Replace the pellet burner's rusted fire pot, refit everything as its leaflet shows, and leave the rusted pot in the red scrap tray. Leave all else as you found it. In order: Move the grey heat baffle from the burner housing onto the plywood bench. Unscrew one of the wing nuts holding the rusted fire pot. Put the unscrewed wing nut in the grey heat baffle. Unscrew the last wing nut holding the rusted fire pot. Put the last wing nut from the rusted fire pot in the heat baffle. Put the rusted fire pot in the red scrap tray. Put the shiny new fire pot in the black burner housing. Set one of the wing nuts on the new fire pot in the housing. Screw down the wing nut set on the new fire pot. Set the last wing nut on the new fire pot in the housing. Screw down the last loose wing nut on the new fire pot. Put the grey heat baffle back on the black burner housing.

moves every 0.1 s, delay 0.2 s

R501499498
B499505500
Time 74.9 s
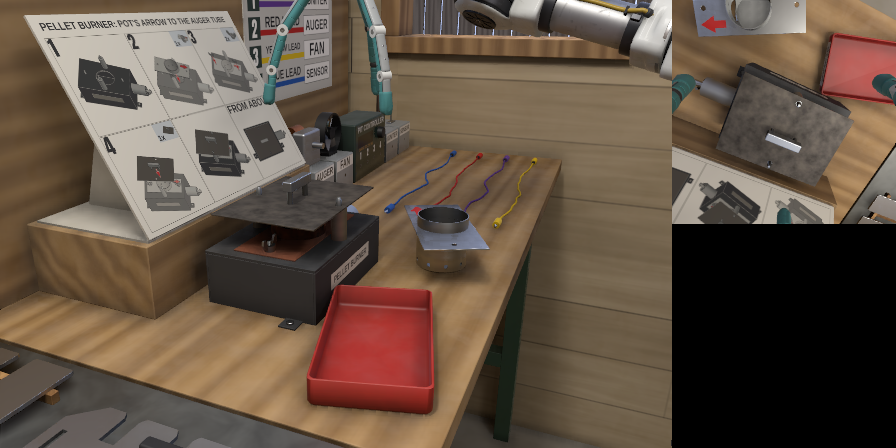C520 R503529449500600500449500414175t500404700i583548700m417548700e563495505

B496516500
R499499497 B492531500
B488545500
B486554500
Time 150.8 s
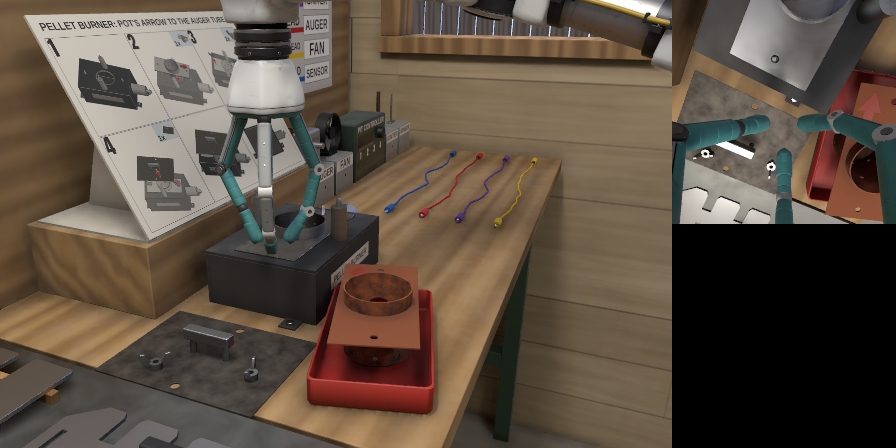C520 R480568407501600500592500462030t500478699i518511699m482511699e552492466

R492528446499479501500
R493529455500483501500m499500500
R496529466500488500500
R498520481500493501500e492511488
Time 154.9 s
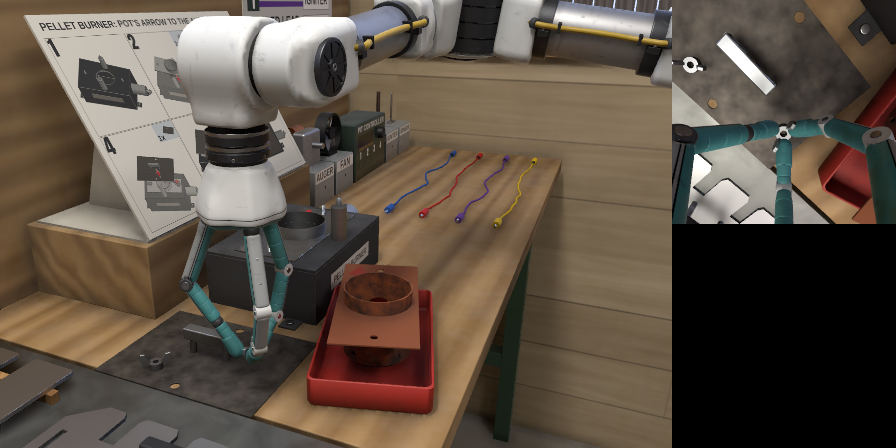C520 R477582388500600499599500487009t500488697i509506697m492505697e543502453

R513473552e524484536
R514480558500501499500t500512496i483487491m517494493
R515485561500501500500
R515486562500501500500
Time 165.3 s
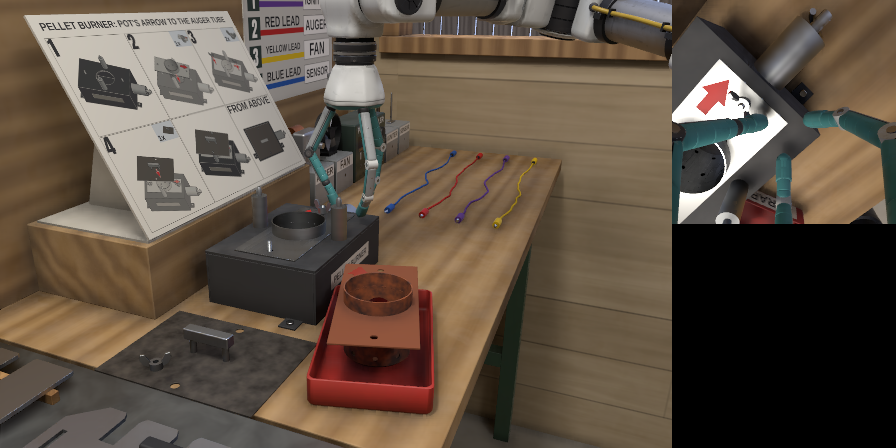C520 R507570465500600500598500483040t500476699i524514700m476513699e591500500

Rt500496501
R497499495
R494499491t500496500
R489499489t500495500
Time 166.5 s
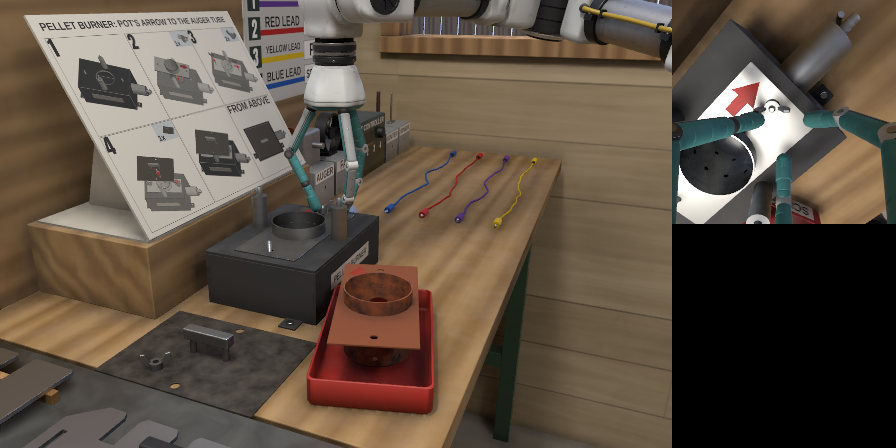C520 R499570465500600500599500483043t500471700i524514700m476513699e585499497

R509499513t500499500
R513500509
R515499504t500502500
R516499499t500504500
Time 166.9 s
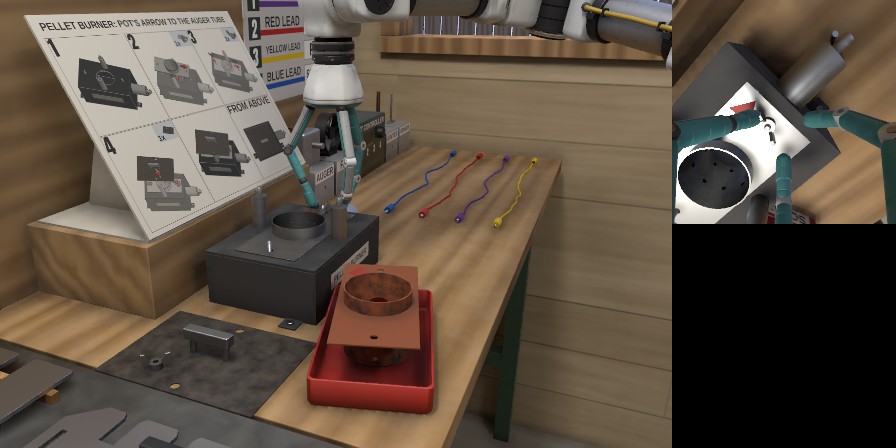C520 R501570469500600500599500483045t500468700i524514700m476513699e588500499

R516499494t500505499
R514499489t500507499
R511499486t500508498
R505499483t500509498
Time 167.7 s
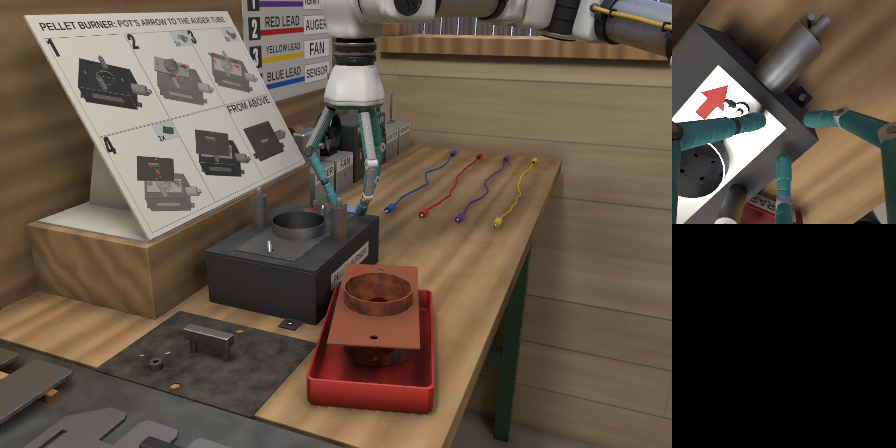C520 R506571464500600500598500483039t500477698i524514700m476513699e591500500

R485499494t500497501e486499493
R485499501t500495502e490500495
R487500506t500494502e494500497
R490499510t500492502
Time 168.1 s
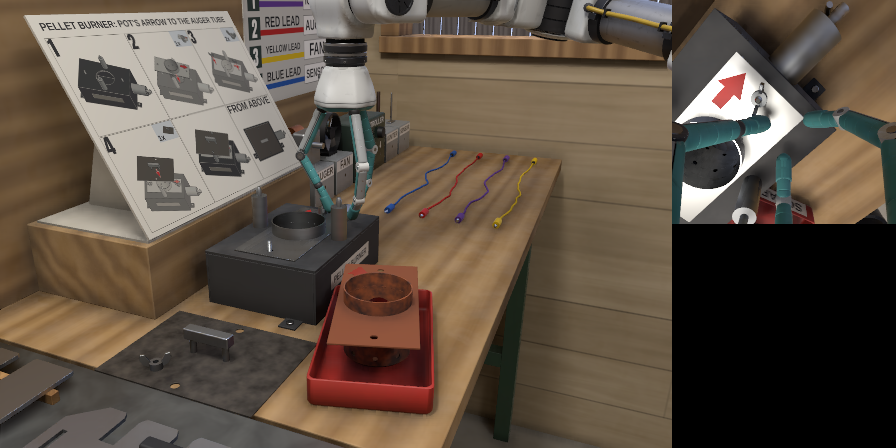C520 R501571462500600500599500483038t500479698i524514700m476513699e586500497

R494499513t500492501
R499499514t500493501
R504499514t500495500
R509499512
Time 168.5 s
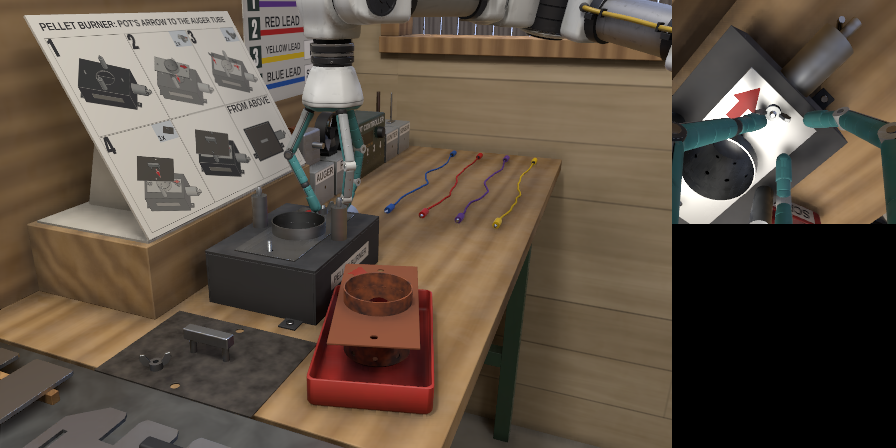C520 R499571465500600500599500483042t500472700i524514700m476513699e585500497

R513499510
R516499505t500501500
R517499500t500503500
R516499494t500505499
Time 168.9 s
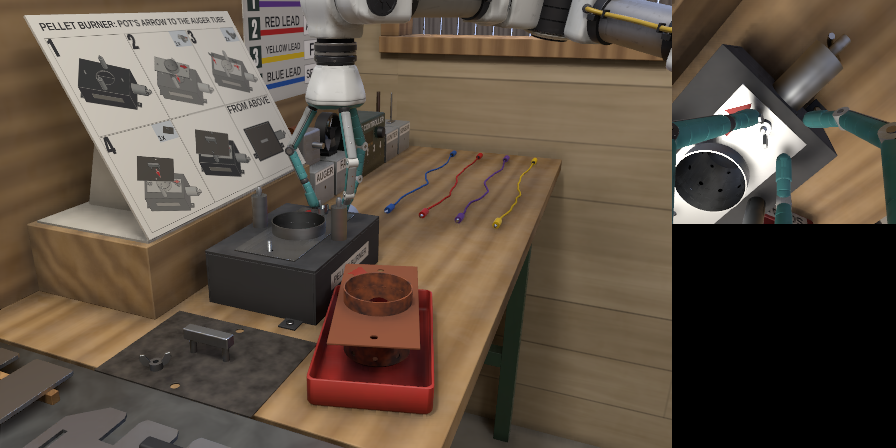C520 R501571469500600500599500483046t500467700i524514700m476513699e589500499

R514499490t500507499
R510499486t500509499
R506499483t500510499
R500499482t500508499e492498496
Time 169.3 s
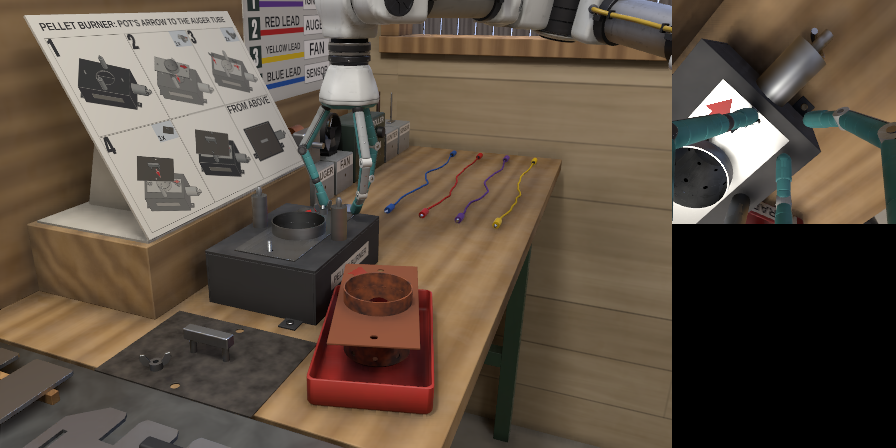C520 R506571468499600500598501483046t500467700i524514700m476513699e592501501

R495499482e490497495
R491499485t500503499
R488498489
R486498495t500497500
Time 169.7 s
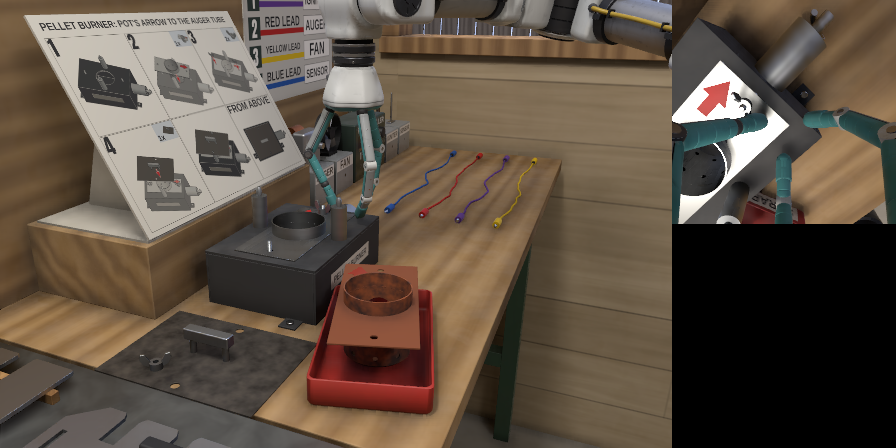C520 R505571463500600500598500483039t500478699i524514700m476513699e589500499

R487499499t500495501
R489499502t500493501
R491499504t500492501
R493499506t500491501
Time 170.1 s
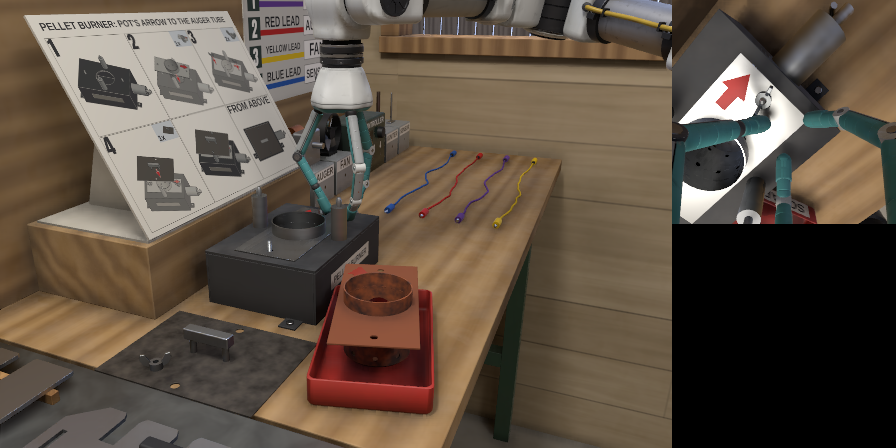C520 R501571462500600500599500483038t500479698i524514700m476513699e586500497

R494498508t500491502
Rt500492502
R498499505t500492502
Rt500491502
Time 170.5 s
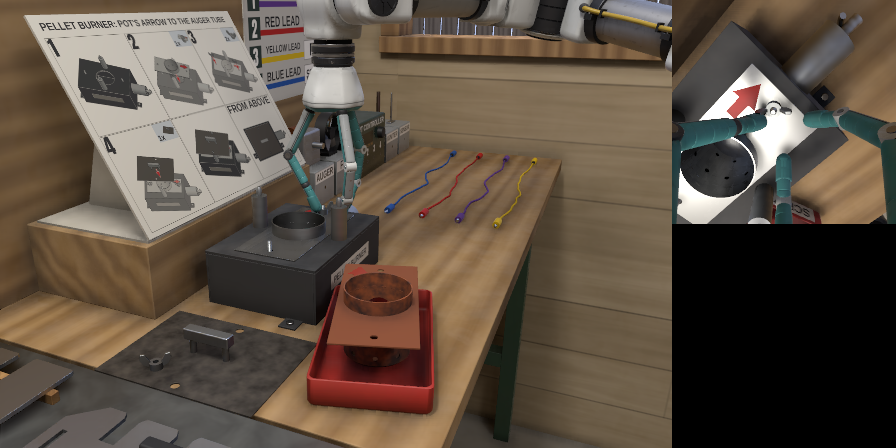C520 R499571464500600500599500483040t500475699i524514700m476513699e585500497

hold
Rt500490502
Rt500490502
Rt500489502
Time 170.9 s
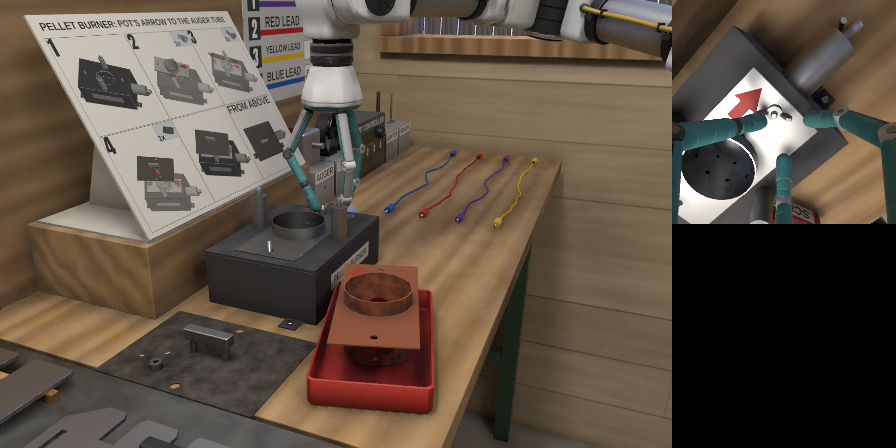C520 R499571464500600499599500484040t500475699i524514700m476513699e585500497

R499499505
R499499506t500488502
hold
hold
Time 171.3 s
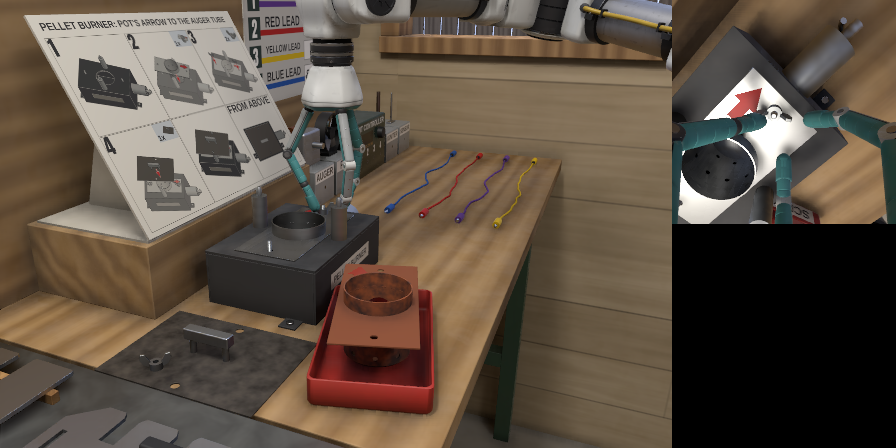C520 R499571464500600499599500484041t500474699i524514700m476513699e585500497

R500500504t500489501
hold
hold
R500499499
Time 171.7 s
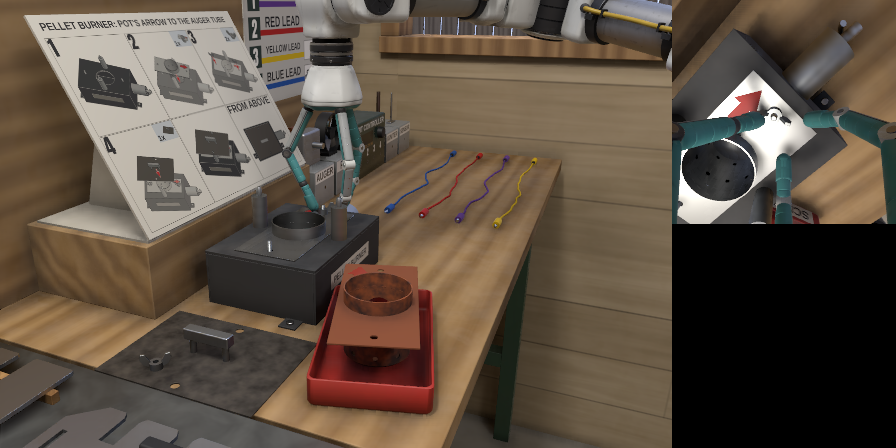C520 R499571465500600499599500484042t500472700i524514700m476513699e585500497

R501497495
R502490493
R503482492t500497499i497499500m502499500
R500469490500503500500t500504498i497498499m503499499e496484494
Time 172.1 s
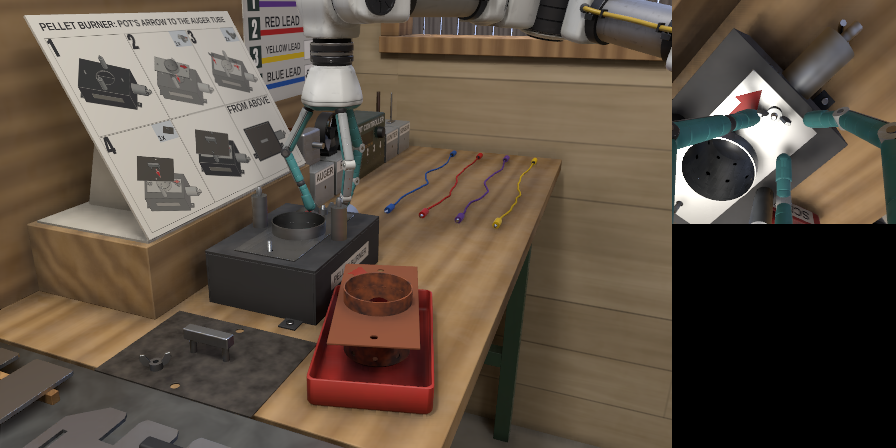C520 R499570464500600500599500483048t500463701i524514700m476513699e585500497

R495463485500505499500t500512497i490494497m510495497e491479490
R483469472500512500500t500505500i498499500m502499500e478479483
R473483458500519500500t500506501
R465499448501524500500t500502501
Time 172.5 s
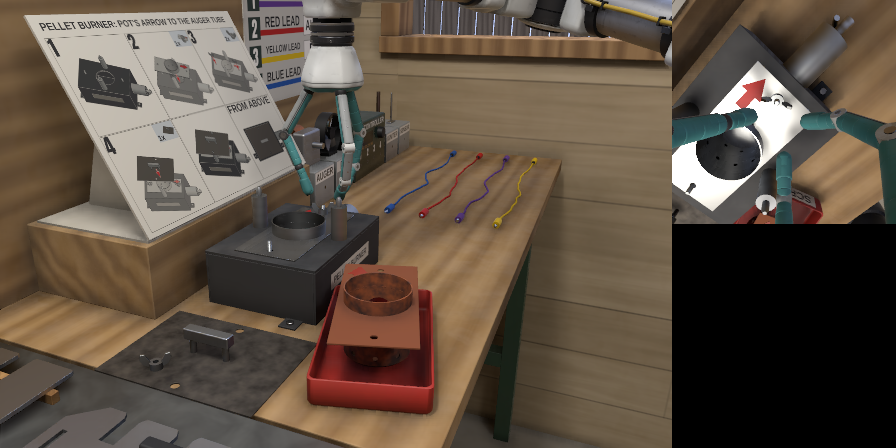C520 R498561461500600499598500479034t500471698i517510698m483510697e582494494

R462507444501526500500t500504501
R462512443500526500500t500502500i497498500m503498500e455499462
R462514443500526500500t500509498i489493497m512493497
R462514444500527500500t500503499i499499500m501499500
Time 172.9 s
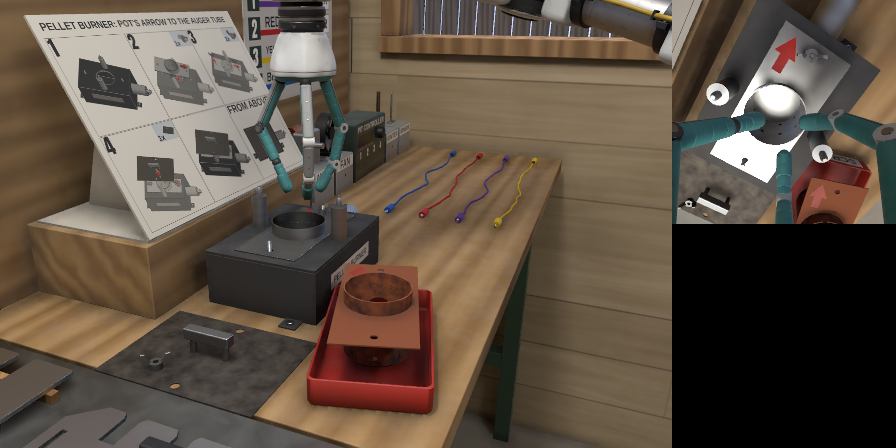C520 R486560444500600500589500454035t500474700i519511699m480512699e567492482

R463514443500527501500i505503501m495503501
R463514443500526501500t500497501e462505451
R463514443500526501500
R462514444500526501500
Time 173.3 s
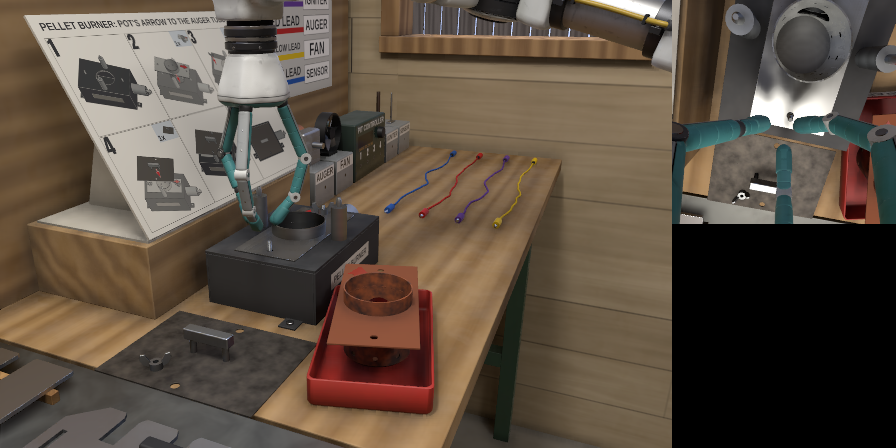C520 R471566423501600500567499426032t500477699i519511699m481511699e552493466

R463514444500526501500
R463516444500526501500e470516435
R465518446500525501500e473517431
R472526457500520501500e480521443
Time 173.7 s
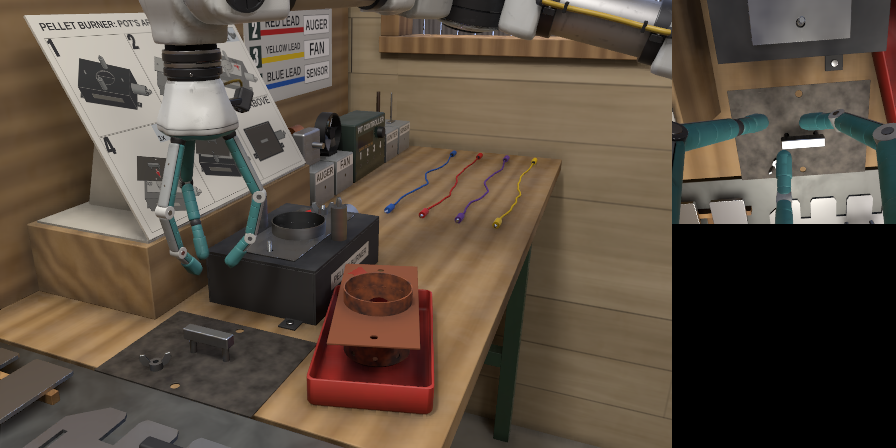C520 R458571404501600500541499409034t500477699i520512700m480512699e540497446

R482532471501514501500e487522460
R491526486e493517479
Re497510491
R500502498
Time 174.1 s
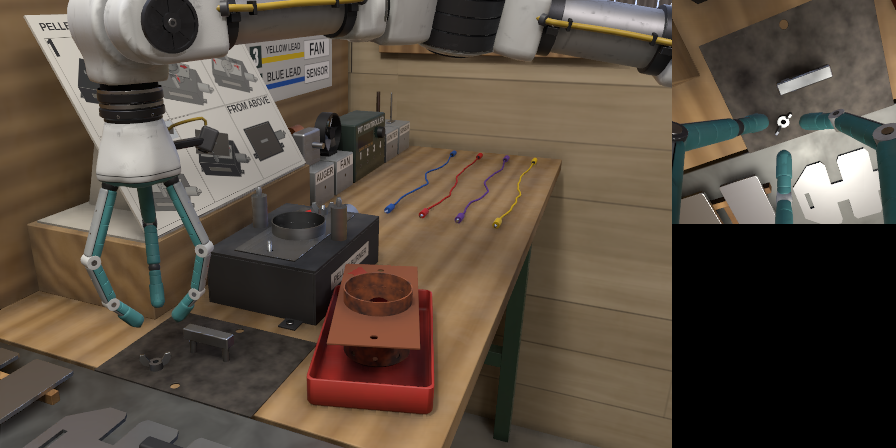C520 R451580393501600500523500403034t500477699i520512700m480512699e535503430

hold
hold
hold
hold
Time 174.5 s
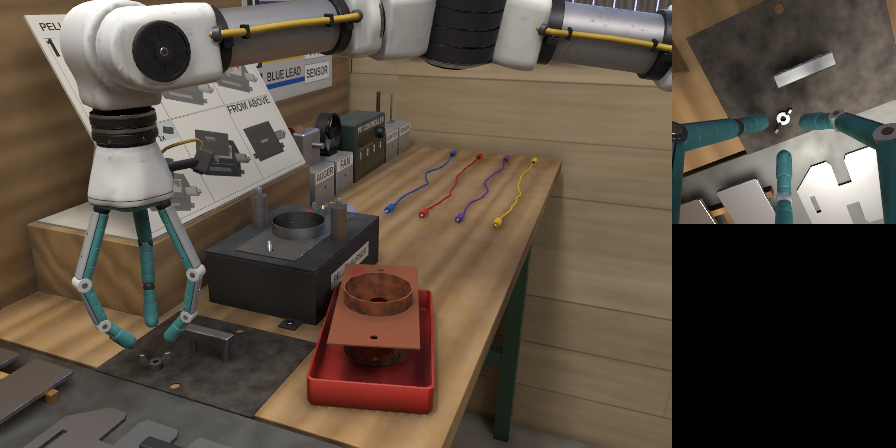C520 R450582392500600500522500403034t500477699i520512700m480512699e535504429

hold
R502499500
hold
R502500500
R502499500
hold
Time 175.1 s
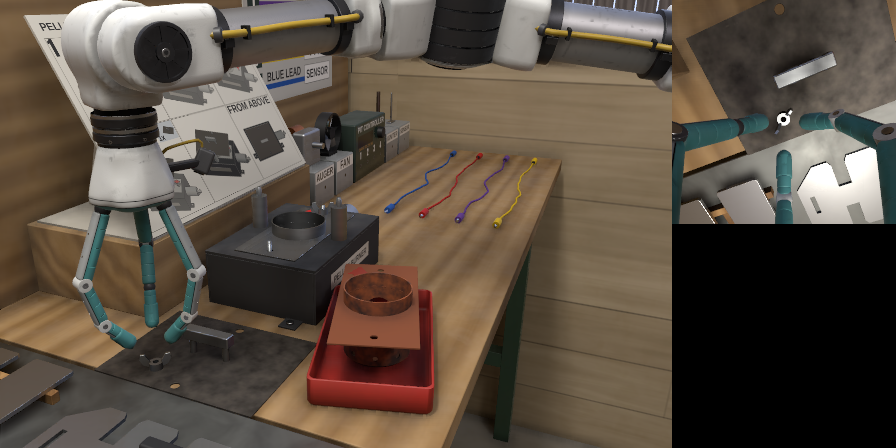C520 R450582393500600500522500403034t500477699i520512700m480512699e535504430

hold
R501499499
R501505499
R501516499
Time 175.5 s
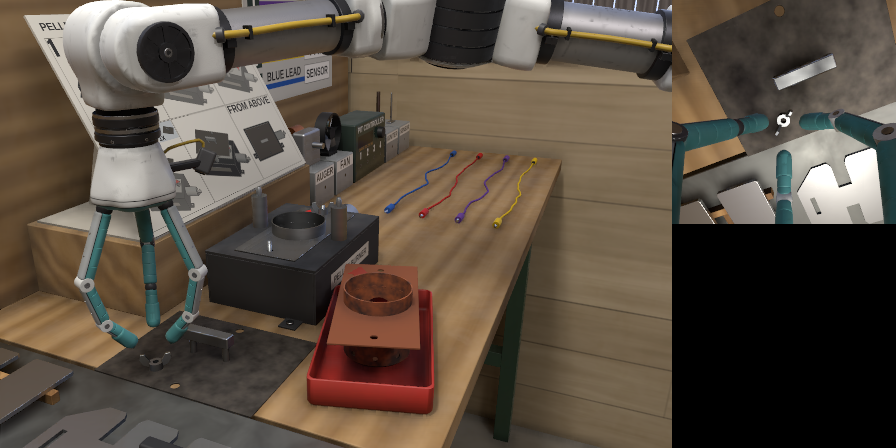C520 R450582393500600500522500403034t500477699i520512700m480512699e535504430

R501523499
R500522499
R500517499
R501513499
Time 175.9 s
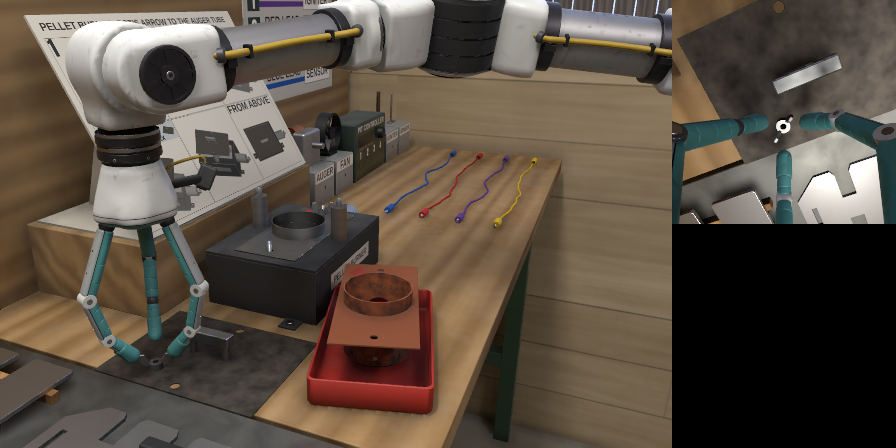C520 R450588393500600500522500403034t500477699i520512700m480512699e534507430

R501509500
hold
hold
hold
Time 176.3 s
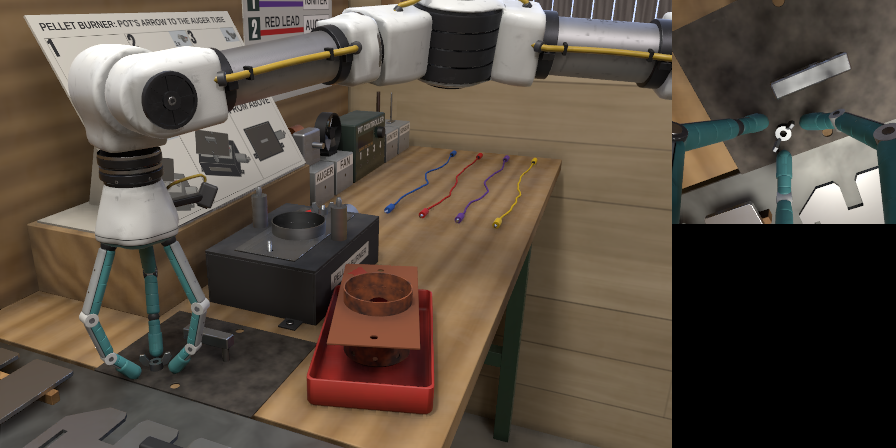C520 R450591393500600500523500403034t500477699i520512699m480512699e534509430

Rt500505500i496497500m504497500
Rt500510500i491494500m509494500
R501503499500500500500t500510500i490494500m509494500
Rt500504499i495497499m505497499
Rt500511496i487493495m513493495
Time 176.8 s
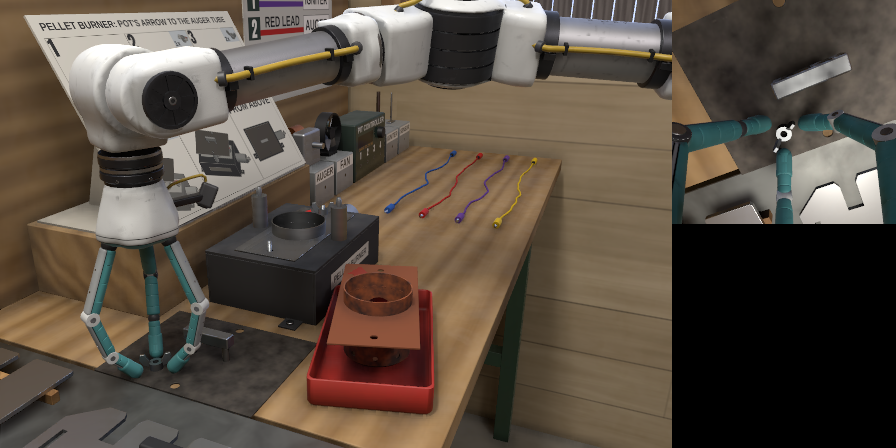C520 R450591393500600500522500403017t500486699i513507699m487508699e534510430

Rt500517494i480488491m520488491
R501500498t500517494i481488492m519489492
R501497498
R501493498t500515495
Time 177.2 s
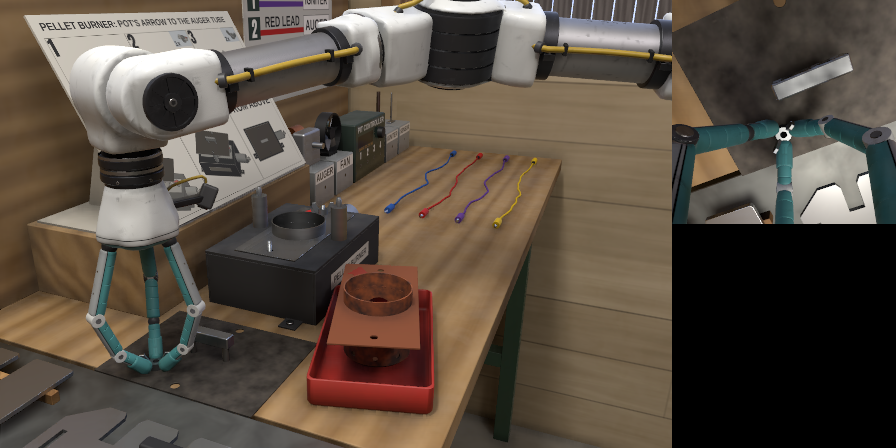C520 R450591393500600500522500403009t500489698i509506698m491505697e534510430

R501490499
R501487499t500512496i484489493m513492494e501492498
R501485500t500509497i487490494m510494496
R501486499
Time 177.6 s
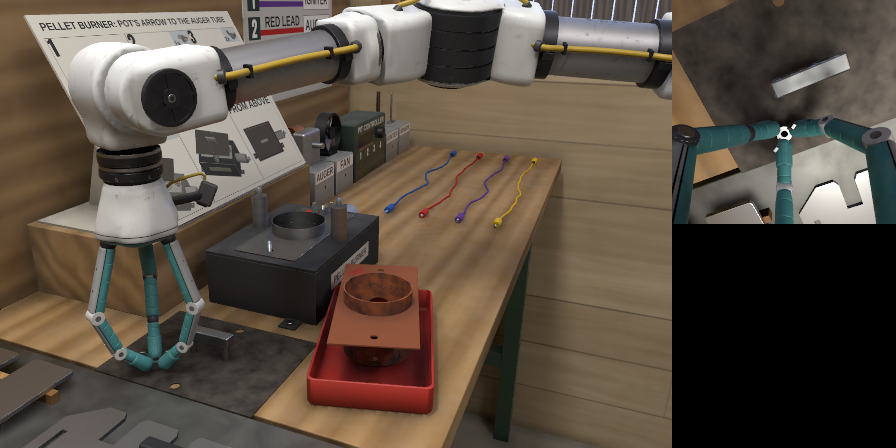C520 R450590393500600500522500403009t500489698i510507698m492505697e534508430

Ri488490495
R501495499
hold
hold
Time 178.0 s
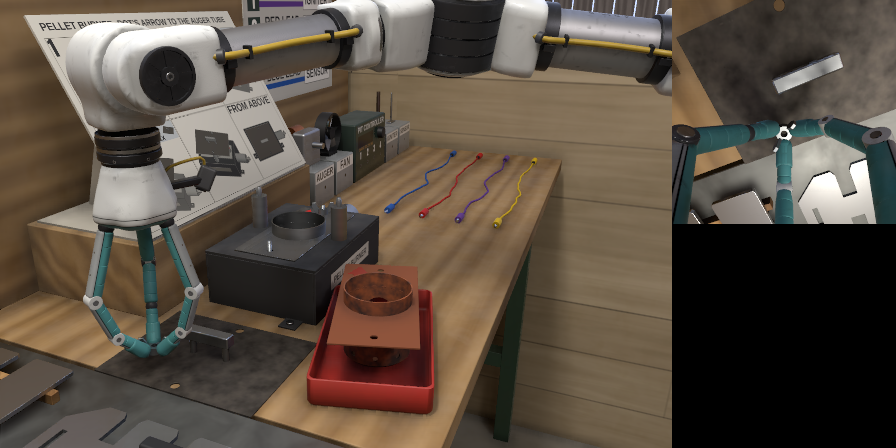C520 R450586393500600500522500403010t500489698i510506698m491505697e535506430

hold
R506488506500497500500
R512477514500493500500
R521469528500487500500
R529469538500482500500e520478552
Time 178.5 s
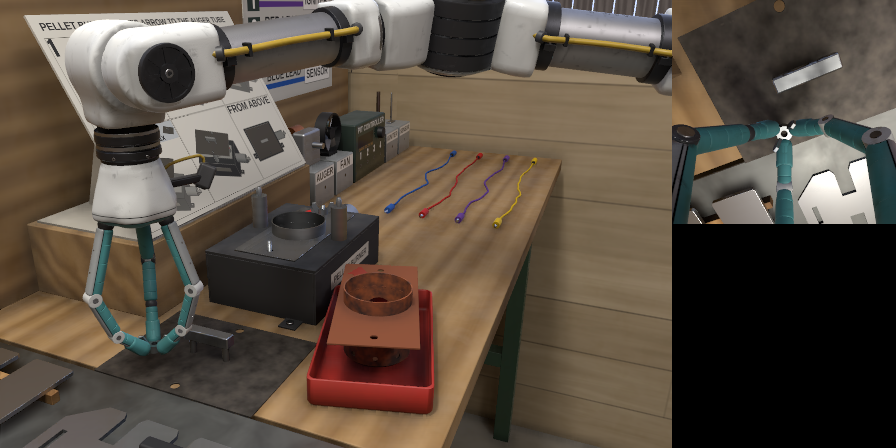C520 R451584394500600500524500403010t500489698i510506698m491505697e535504433

R534469545500478500500e524478557
R537470548500477499500e529480557
R538470548500476499500e531483554
R537470548500476499500t500511496i485488493m513493495e532486550
